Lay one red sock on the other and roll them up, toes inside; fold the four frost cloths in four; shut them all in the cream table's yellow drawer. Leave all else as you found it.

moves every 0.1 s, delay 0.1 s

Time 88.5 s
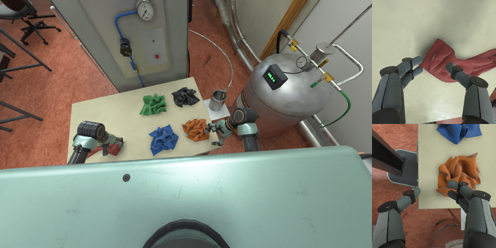C566 R532666299458590493468493594054t500464645i512535647m488536647e566625226 L395678290487599499404487474046t500532645i512469647m488469646e396612212 E496566

L498499500501481497500
L497498500502481497500
L498498501502481498500
L498499500502481498500
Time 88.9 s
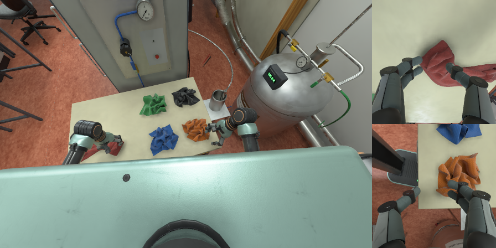C566 R532666299458590493468493594054t500464645i512535647m488536647e566625226 L394678291492600498415492449046t500532645i512469647m488469646e393611213 E496566

L498499500502481497500
L498499500502481497500
L498499500501481497500
L498499499501481497500
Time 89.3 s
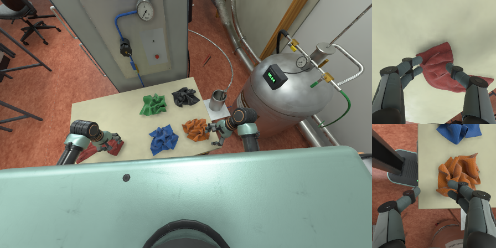C566 R532666299458590493468493594054t500464645i512535647m488536647e566625226 L393678291496600499431496427046t500532645i512469647m488469646e390608213 E496566

L497498499502481497500
L498499499502485498500
L499499499501489499500
hold
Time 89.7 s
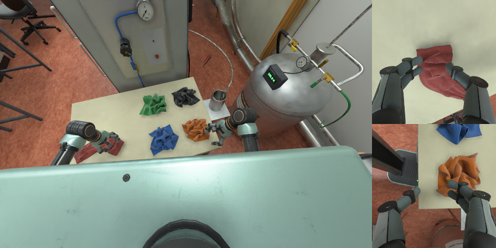C566 R533666299458590493468493594054t500464645i512535647m488536647e566625226 L392678291500600500451500413046t500532645i512469647m488469646e387605213 E496566

hold
L501499499500500500500
hold
L501499499t500496500i500504500m500504500
L504500498t500488500i500512500m500512500
L509501496t500488500i500512500m500512500
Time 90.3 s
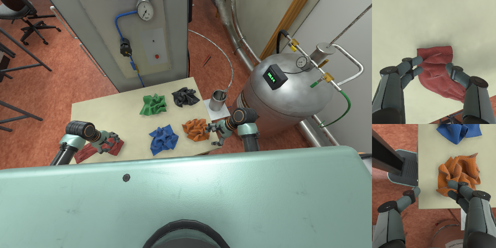C566 R533666299458590493468493594054t500464645i512535647m488536647e566625226 L392677291500600500453500412045t500532645i512470647m488470646e386605213 E496566

L513503494500499500500t500488500i500512500m500512500
L515504494500498500500t500497499i500503499m500503499
L513505494t500489496i500508497m500508497
L510506495500499500500t500499500i500501500m500501500
